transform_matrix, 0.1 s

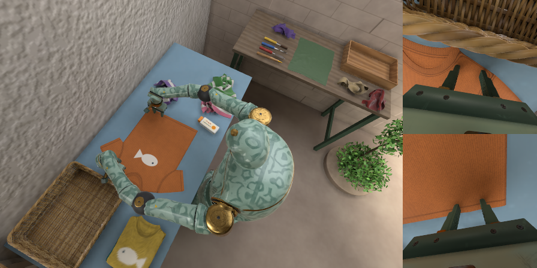R 645 -218 15, 0 0 -100, 100 0 0, 46. L 646 216 16, 0 0 -100, 100 1 0, 46. Base. Camera 222 329 1148, 9 -43 -90, -90 -42 12
right matrix: 0.000 1.000 -0.003 0.645 1.000 0.000 -0.004 -0.218 -0.004 -0.003 -1.000 0.015; gripper: 0.046
left matrix: -0.007 1.000 -0.002 0.646 1.000 0.007 -0.005 0.216 -0.005 -0.002 -1.000 0.016; gripper: 0.046
base: 0.000 0.000 0.000

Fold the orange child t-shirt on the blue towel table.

right matrix: 0.000 1.000 -0.005 0.645 1.000 0.000 -0.004 -0.218 -0.004 -0.005 -1.000 0.012
left matrix: -0.007 1.000 -0.003 0.646 1.000 0.007 -0.004 0.216 -0.004 -0.003 -1.000 0.015
